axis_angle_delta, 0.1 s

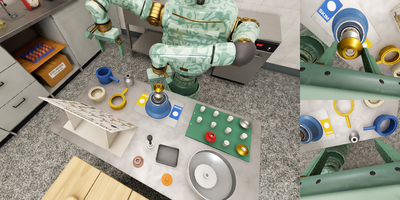R 440 -332 324, -1 1 -100, 0 -100 -1, 110. L 465 -61 199, 0 0 -100, 59 -81 0, 56. Base. Camera 901 115 758, -50 -27 -82, -42 90 -4

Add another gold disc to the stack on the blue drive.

right position: 0.0 0.0 0.0
left position: 0.0 0.0 -1.5; rotation: -0.42 -0.90 0.15 0.2; gripper: 4.7
base: 0.0 0.0 0.0
